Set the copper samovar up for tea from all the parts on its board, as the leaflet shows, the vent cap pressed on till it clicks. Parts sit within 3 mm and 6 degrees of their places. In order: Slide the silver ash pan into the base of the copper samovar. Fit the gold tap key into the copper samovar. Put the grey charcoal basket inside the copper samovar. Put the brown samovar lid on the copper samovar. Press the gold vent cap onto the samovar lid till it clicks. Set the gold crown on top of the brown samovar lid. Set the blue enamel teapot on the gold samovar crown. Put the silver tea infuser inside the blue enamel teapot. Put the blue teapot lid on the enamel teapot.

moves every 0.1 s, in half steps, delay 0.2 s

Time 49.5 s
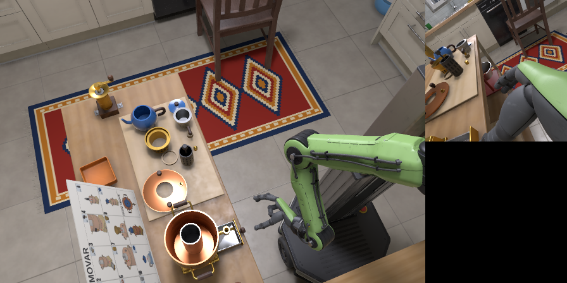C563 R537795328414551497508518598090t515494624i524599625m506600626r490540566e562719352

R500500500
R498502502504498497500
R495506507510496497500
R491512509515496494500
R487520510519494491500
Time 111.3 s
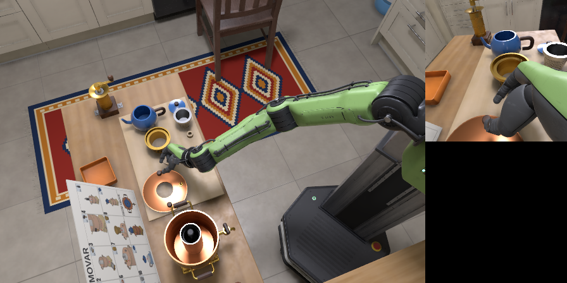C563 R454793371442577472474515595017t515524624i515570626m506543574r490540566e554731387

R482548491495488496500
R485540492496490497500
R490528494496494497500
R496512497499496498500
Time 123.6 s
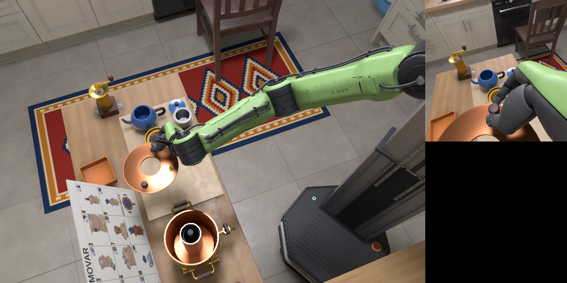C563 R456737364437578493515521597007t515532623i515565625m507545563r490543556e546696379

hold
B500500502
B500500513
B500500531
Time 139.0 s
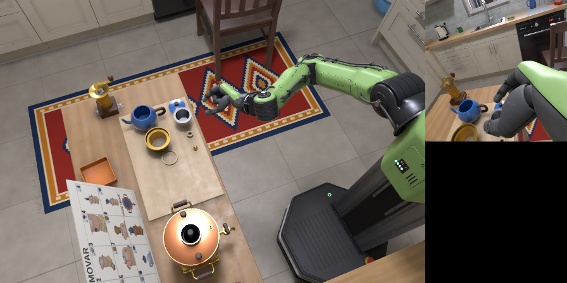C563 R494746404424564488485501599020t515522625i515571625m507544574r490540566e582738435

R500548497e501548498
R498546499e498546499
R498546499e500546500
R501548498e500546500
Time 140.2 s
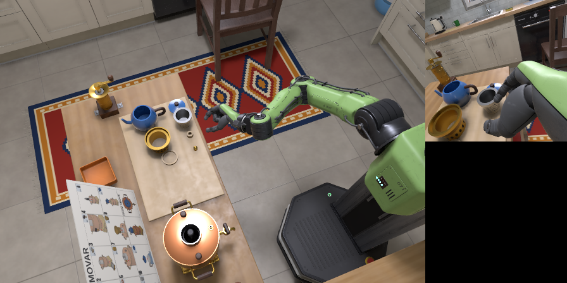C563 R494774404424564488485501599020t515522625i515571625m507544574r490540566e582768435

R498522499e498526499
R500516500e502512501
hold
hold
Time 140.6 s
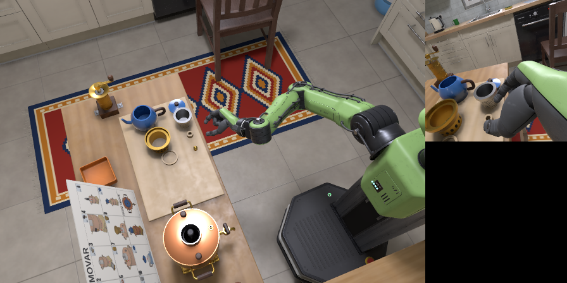C563 R494781403424564489485500599020t515522625i515571625m507544574r490540566e581776434

hold
hold
R493506492499496502500
R488512486499490502500
R484526485502484497500
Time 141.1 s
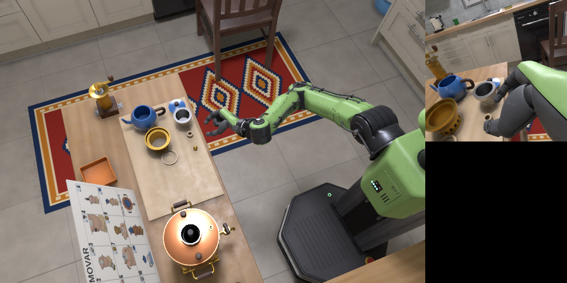C563 R494781403424564488485500599020t515522625i515571625m507544574r490540566e581777435

R483536487509480492500
R483544489510482490500
R485546493507484490500
R485544493505486494500
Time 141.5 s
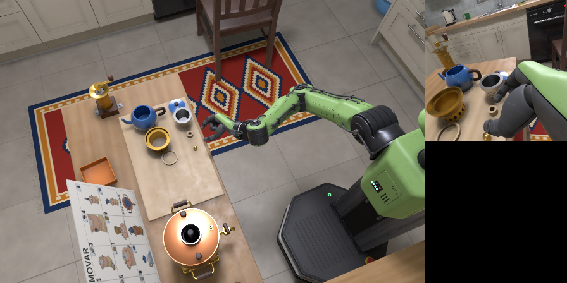C563 R491787400428567482474498596020t515522625i515571625m507544574r490540566e583779434

R486534495500490497500
R491520495498494499500
hold
hold
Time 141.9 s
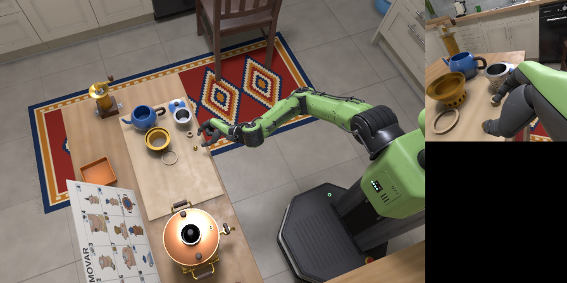C563 R488795399432570477465497594020t515522625i515571625m507544574r490540566e585782432

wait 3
R502500501
hold
R502500501500500500500
hold
hold
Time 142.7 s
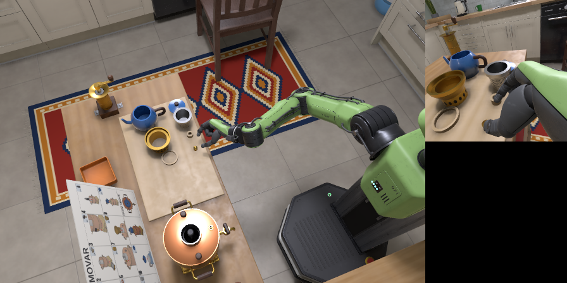C563 R488796399432570477465497594020t515522625i515571625m507544574r490540566e585782432

R491514498500496500500
R482528494498492499500
R476542492497490498500
R475546491497490498500
R479542491497490498500
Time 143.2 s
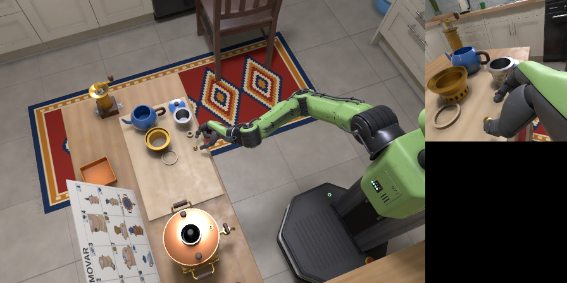C563 R486800398434570474462498592020t515522625i515571625m507544574r490540566e585783431

R486530492498492499500
R492516497
hold
hold
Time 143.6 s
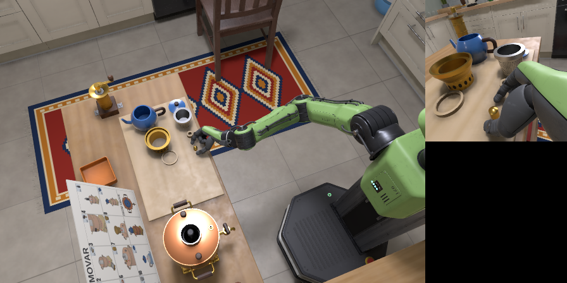C563 R482807396436571469456500590020t516523625i515571625m507544574r490540566e586788427

Rt499505500i500497500
Rt499506500i500496500
hold
Rt499505500i500495500
Rt498505500
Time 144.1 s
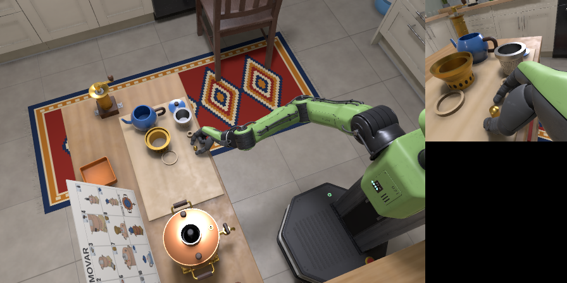C563 R482807396436570468456500590015t517526625i516570625m507544574r490540566e586788427

Rt498505500i499495500
Rt499505500i500495500
Rt498506500i500495500
Rt499506500i501494500
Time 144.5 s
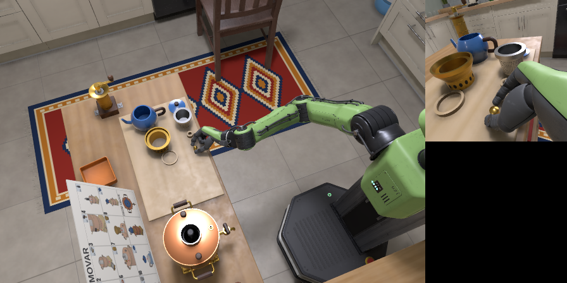C563 R482807396436570469456500590008t516531625i515565626m507544574r490540566e586788427

Rt498507499i500494500
Rt498504498i500497499
Rt499508497i501492497m500500499r500500499
Rt500513495i502487495m500500497r500500497
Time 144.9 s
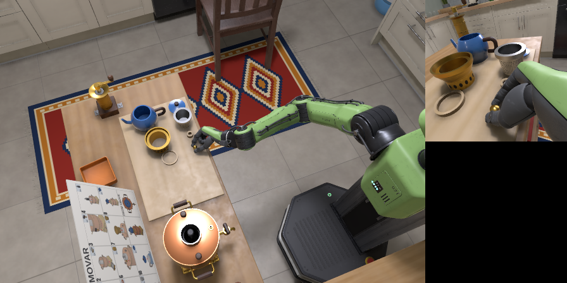C563 R482807396436570468456500590002t516535625i516561627m507544574r490540566e586788427

Rt500516495i502485495
Rm500500497r500500497
Rm500500497r500500497
Rm500500497
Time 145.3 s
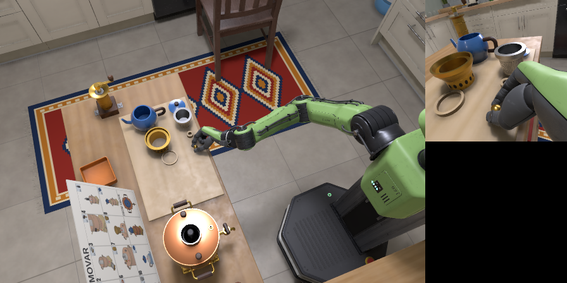C563 R482808396436570468456500590000t516537624i516559625m507544571r490540563e586788427

Rm500500497r500500497
R502500501
R502490501500502500500m500500497r500501497
R500478500500504500500
R500468497502506501500t501509497i502491497m500500497r500501498
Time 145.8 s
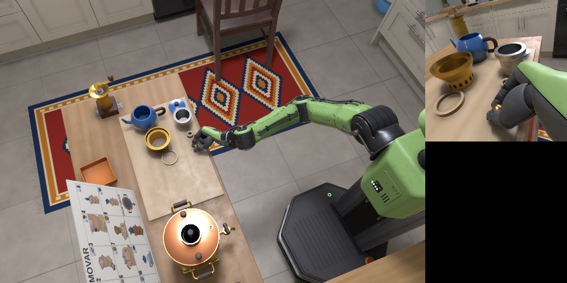C563 R482808396436570469456500590000t516538624i516559625m507544567r490540559e586788427

R501468498502506501500t501505498i501494498r500501499
R500480500m500501499r500501499
R500494500500502500500r500501500
R500500500i501494498
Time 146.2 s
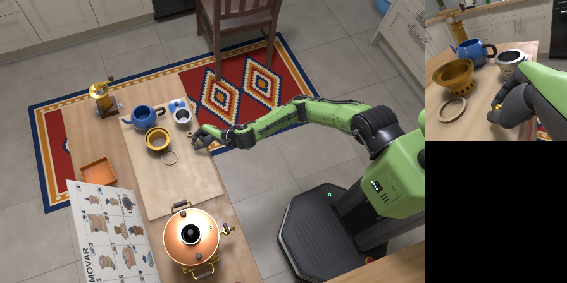C563 R482803396435570471458499591000t515538624i516559625m507544565r490542557e584787427

hold
R500500500
R500506500500498500500
R500514500
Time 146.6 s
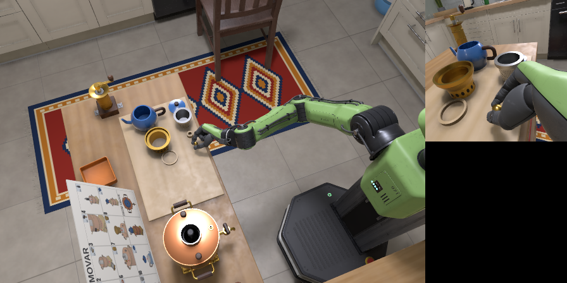C563 R482802396435570472460499591000t515537624i516559625m507545564r490543557e584787426

R500520500500496500500t502506499m500500501r500500501
R500522500500496500500
R500522500500496500500
R502518501
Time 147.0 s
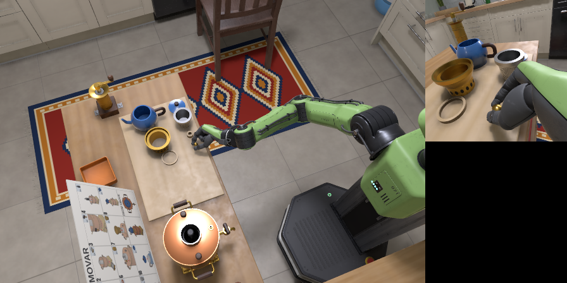C563 R482804396435570471458500591000t516537624i516559625m507545564r490543557e585787427

R500510500500498500500
R501504498
hold
hold
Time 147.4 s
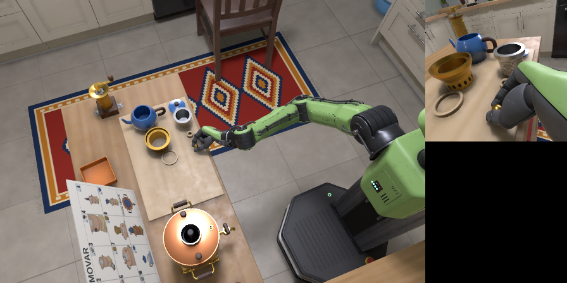C563 R482808397436571469456500590000t517537625i516559625m507545565r490543558e586788427

Rt500504499i500496499
Rt500501500i500498500
Rt500499500i500501500
Rt500498500i500502500
Rt500497500i500504500
Rt500496500i500505500
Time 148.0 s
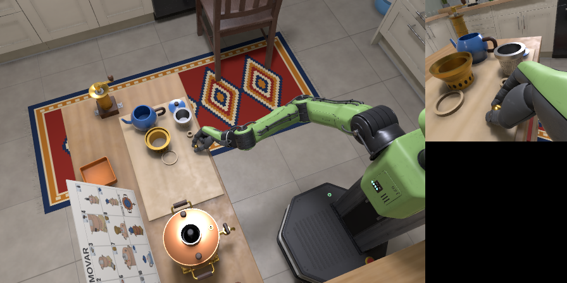C563 R482808396436571469456500590001t517536625i516560625m507545565r490543558e586788427

Rt499489500i499510500m500500502r500499504
Rt498488499i499510500m500497505r500499505
Rt497490499i499509500m499499507r500499505
Rt497494499i499506500m499500506r500499504
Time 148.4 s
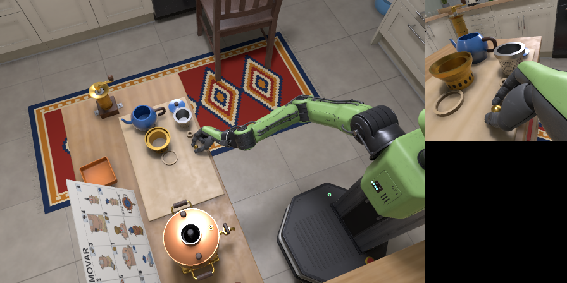C563 R482808396436571469456500590006t517533625i516564625m507545565r490543558e586788427

R500498500t498499500i499501500m499501505r500499503
R502488501500502500500t499505500i500497500m500500502
R503474502502506501500t500512499i501490499m500500498r500500499
R506458502502508501500t502516497i502486497r500500497
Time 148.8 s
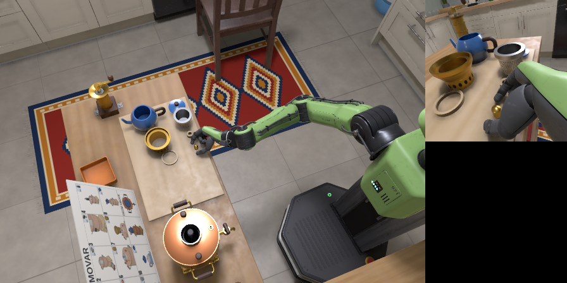C563 R482807396436571469456500590021t515522624i515573625m506544573r490541565e586788427

R509448502503510502500t501513497i501488497m500500497
R509450502503510502500t499495501i499503501m500500503r500500502
R506458502502508501500t499488503m500500502
R504474501i499507503m500500502r500500503
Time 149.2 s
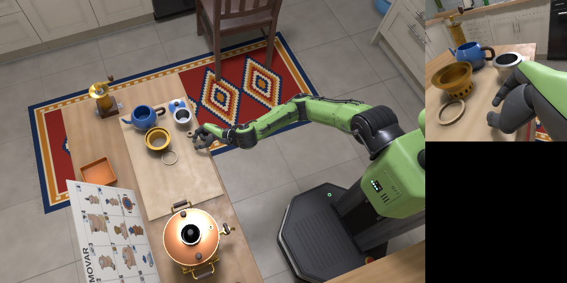C563 R483800397434570473461499592000t516537622i517560623m506543571r490541563e584786428

Rt500495501i499503501m500500501
R500500500500500500500
hold
R500502500t500497500i500503500
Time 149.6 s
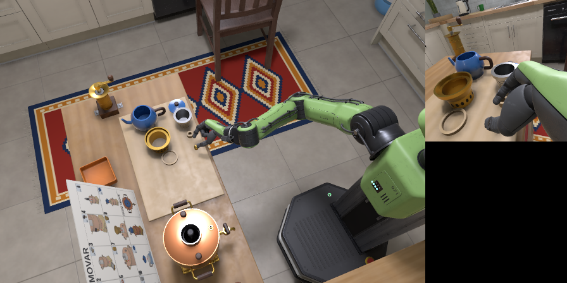C563 R484794398433570476464497593014t515526624i515568626m506543574r490540566e582784428

R508512503t500495500i500504500
R514524508500498500500
R510534507498496499500
R500540503498494499500
R492538497498492499500
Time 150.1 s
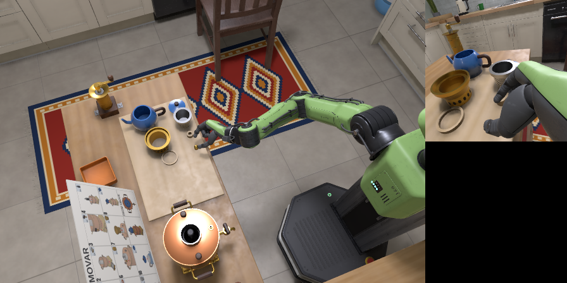C563 R485797398433570476464498593020t515522624i515571626m506543574r490540566e584784430

R489532494498492499500
R494518495
R497506498
hold
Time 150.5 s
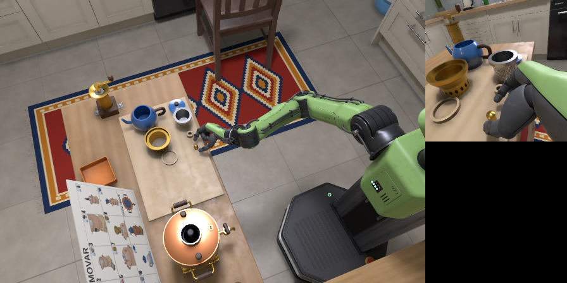C563 R485804398435570472459499591021t515521624i515572626m506543574r490540566e587785430

hold
R496510499500498500500t500501500i500499500
R491518498500498497500t500505500i500495500
R491514498t500506500i500494500
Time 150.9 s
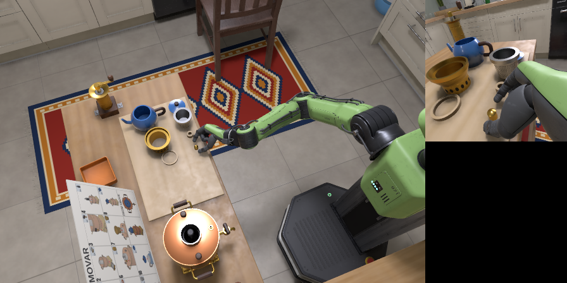C563 R484805398435570471458499591021t515521624i515572626m506543574r490540566e587786429

R497504498i500494500
Rt499504500i500494500
Rt499504500i500494500
Rt499504500i500493500
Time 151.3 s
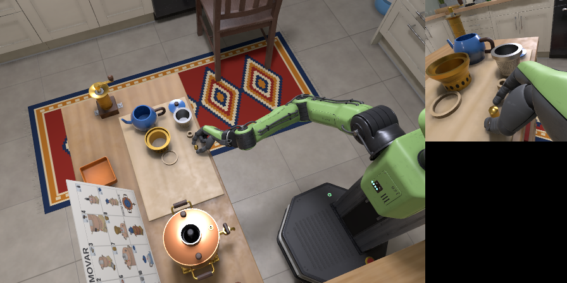C563 R483807397436571470457500590013t516527624i515567626m506543574r490540566e586787428

Rt499505500i500493500
Rt500505500i501493500
Rt499505500i501492500
Rt500504499i501493498
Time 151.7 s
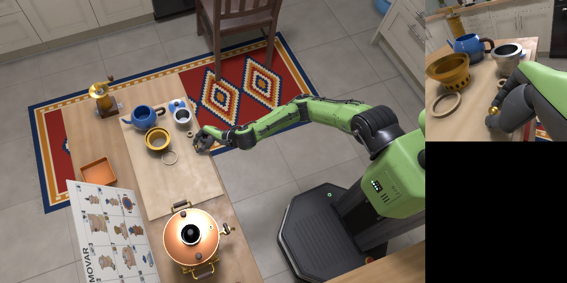C563 R483807397436571470457500590006t516530625i515560626m506543574r490540566e586787428

Rt500510496i502489495m500500498r500500497
Rt501515494i503484493m500500497
Rt500516495m500500497r500500497
Rm500500497r500500497
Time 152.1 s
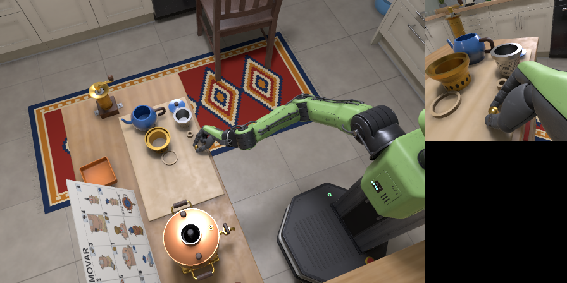C563 R483807397436571470457500591004t516531625i516557626m506543574r490540566e586787428

Rt500513496i501487495m500500497r500500497
Rt500515496i502486495m500500497r500500497
R499500502m500500497r500500497
R499490502m500500497
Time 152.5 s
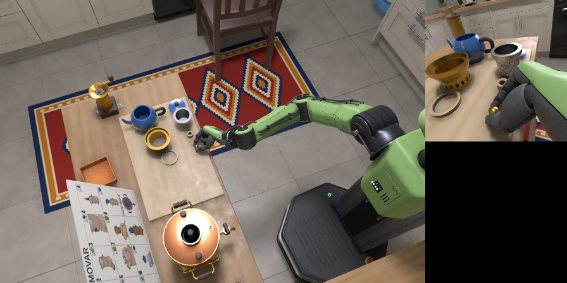C563 R483807397436571470457500591003t516532624i516556625m506544569r490541561e586787428

R500478500502504501500t500515495m500500497r500501497
R498468499500506503500t501513496i501488495m500500497
R501468498500506503500t501508497i500492497
R500480500t502507498i501493498m500501499r500501499
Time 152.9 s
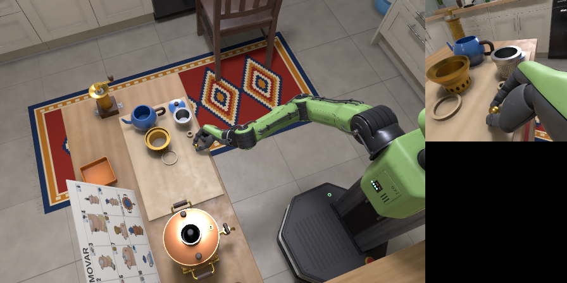C563 R483805398436571471459500591003t515532624i517557626m506544565r490541557e586787428

R500492500i501493498r500501500
Rr500501501
Rm500500501
R500498497
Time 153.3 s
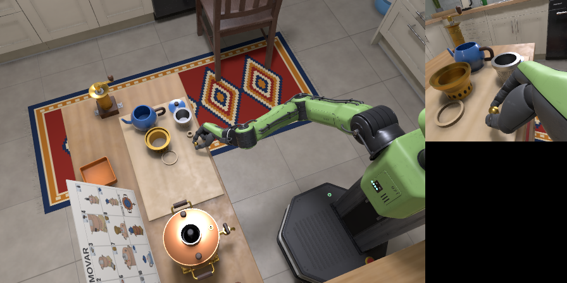C563 R483801398434570473461499592004t516532624i516557626m506545564r490542556e584786428

R498492486500498500500
R495482471498496499500
R491468450498492499500
R489458436498488499500
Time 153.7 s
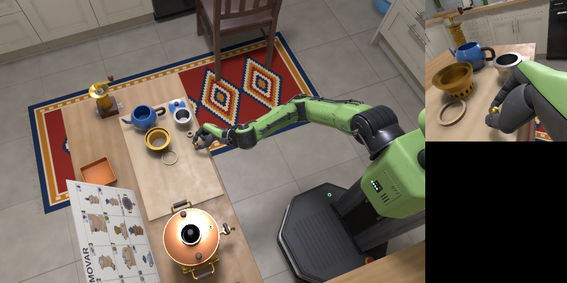C563 R482800396435570472460500592004t516532624i516557626m506544565r490543557e584786427

R490448424499484502500
R491442420499482502500
R492440416499480502500
R495440415498480499500
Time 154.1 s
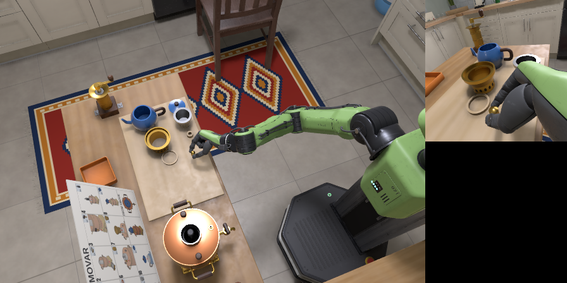C563 R480791382438570465452501588004t516532624i516557626m506544565r490543557e578791417

R499438416498480499500
R501438417500478500500
R505438418499476502500
R508438418499476502500
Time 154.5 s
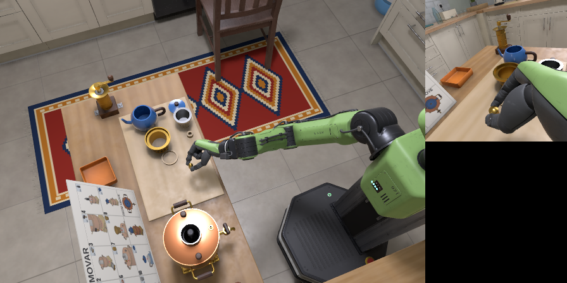C563 R480778364444570456440501580004t516532624i516557626m506544565r490543557e569793401

R513438417500476500500
R515438418500476500500
R518440418500474500500
R522440416500474500500
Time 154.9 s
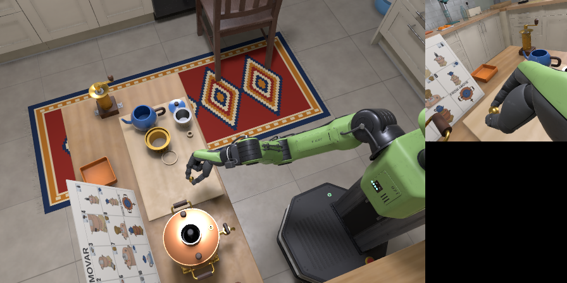C563 R482765347452570447427501568004t516532624i516557626m506544565r490543557e561792384

R526442417500472500500
R530446415500472500500
R535452416501472498500
R537460415501470498500
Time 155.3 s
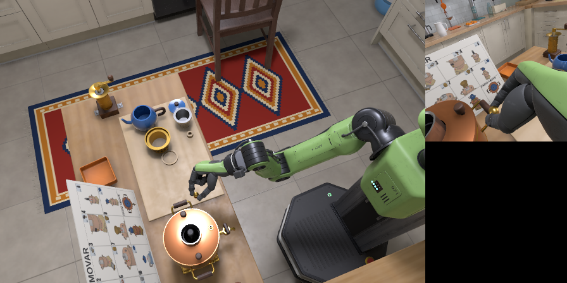C563 R487753330462570439415501553004t516532624i516557626m506544565r490543557e556786366

R539480419500472500500
R535502428499474502500
R523522454
R510530480498494499500
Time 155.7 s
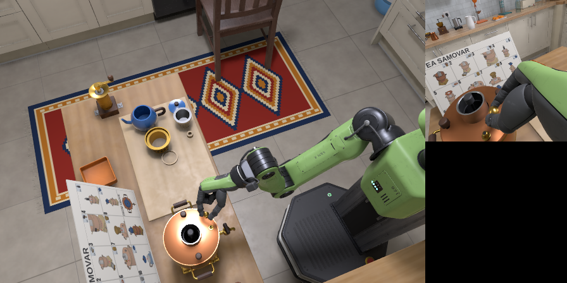C563 R495747313476570433406501535004t516532624i516557626m506544565r490543557e555781350

R504524495498498499500
hold
hold
hold
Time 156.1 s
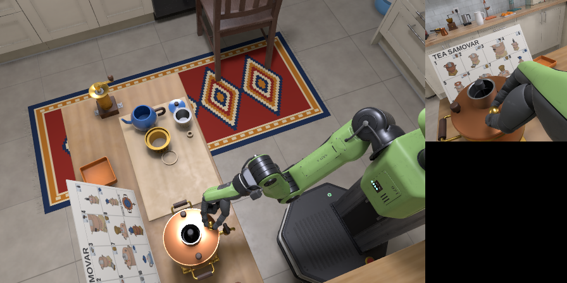C563 R497751309479570432405501530004t516532624i516557626m506544565r490543557e560785347

R499500502500500500500 E502499
E518494
E547484
E582472
E611462
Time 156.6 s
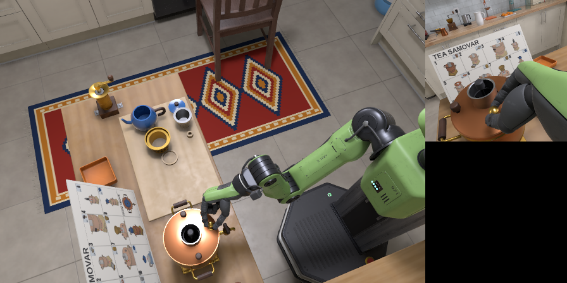C563 R497751309479570432405501530004t516532624i516557626m506544565r490543557e560785347

E625457
E621459
E599466
E564478
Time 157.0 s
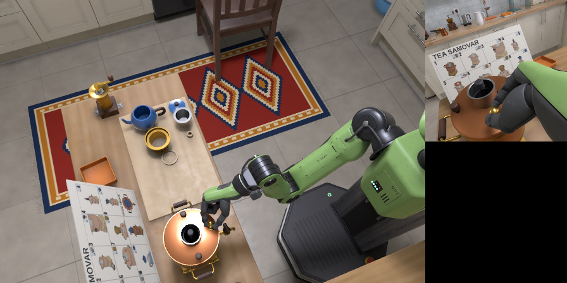C563 R497751309479570432405501530004t516532624i516557626m506544565r490543557e560785347

hold
hold
hold
hold
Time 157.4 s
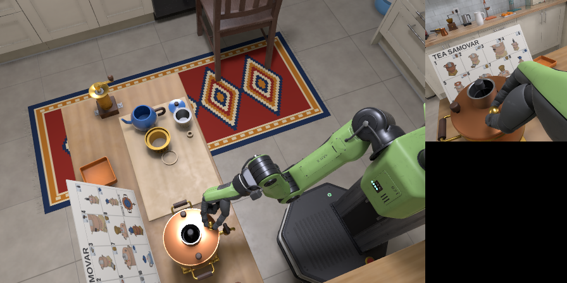C563 R497751309479570432405501530004t516532624i516557626m506544565r490543557e560785347

hold
hold
R500504498
R500508498498500500500
R502510498
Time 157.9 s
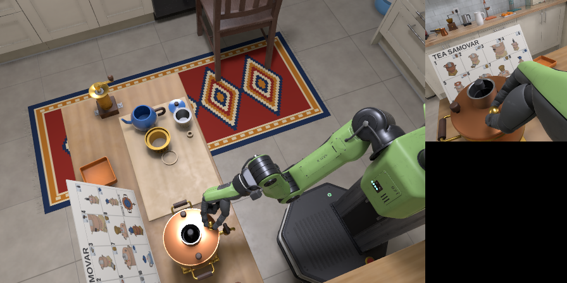C563 R497751309479570432405501530004t516532624i516557626m506544565r490543557e560785347

R502510500
R500510500
R500510500
hold
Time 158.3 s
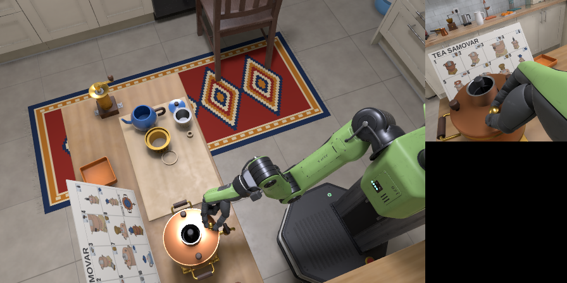C563 R497754308479570431405501531004t516532624i516557626m506544565r490543557e562786347

R500502500
hold
hold
R500502500
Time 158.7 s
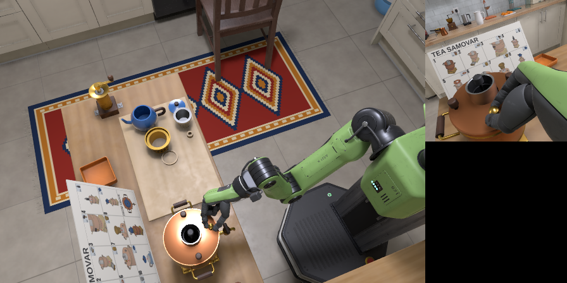C563 R497755308479569431405501531004t516532624i516557626m506544565r490543557e563787348

R500504500t500506499i501495499
Rt500502500i500498500
Rt500499500i500501500
Rt500498500i500502500
Rt500497499i500503499
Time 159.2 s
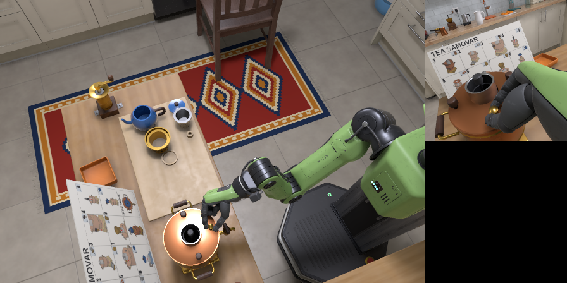C563 R497755308479569431405501531005t516531624i516558626m506544565r490543557e563788348

Rt500496500i499504500
Rt500496500i499507500m500499503r500499504
Rt499499500m500499505r500499505
Rt499501500m500500504r500499505
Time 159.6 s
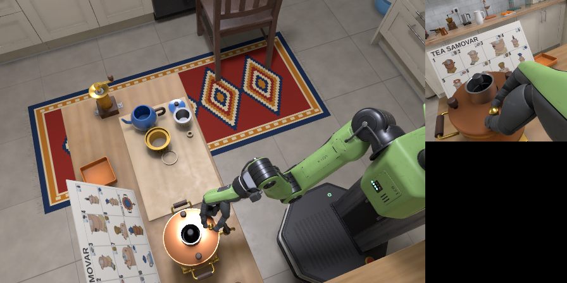C563 R497755308479570431405501531009t516528624i516561626m506545565r490543557e563788348

Ri499503499m500501504r500499505
Rm500501503
R502492500r500499502
R504482499m500500502
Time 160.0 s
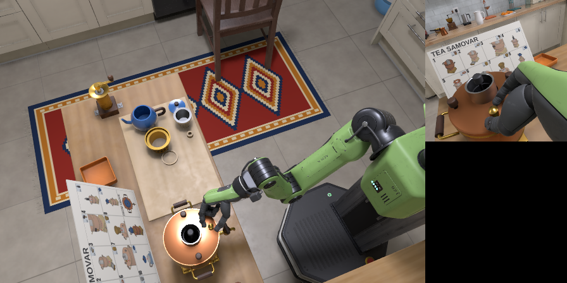C563 R497755308479570431405501531012t515527624i515565625m507544570r490541563e563788348

R506476499500498502500i500499500
R508478497
R514484496500498500500m500499501r500500501
R517490495500496498500
